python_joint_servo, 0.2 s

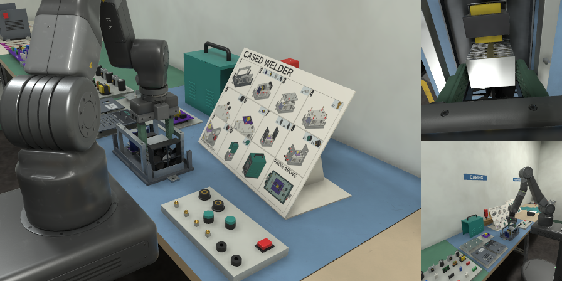R joints -48 42 114 1 25 137, 343 218 873, -1 0 -100, 100 0 -1, 61. Torso joints 511. Base. Camera -75 -642 1339, 51 74 -44, 83 -56 0
arm.servo_j([-0.832, 0.730, 1.985, 0.020, 0.432, 2.383])
arm.gripper.move(0.061)
torso.move(0.511)
base.move(0.000, 0.000, 0.000)

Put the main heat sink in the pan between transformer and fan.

arm.servo_j([-0.833, 0.731, 1.986, 0.017, 0.430, 2.387])
arm.gripper.move(0.070)
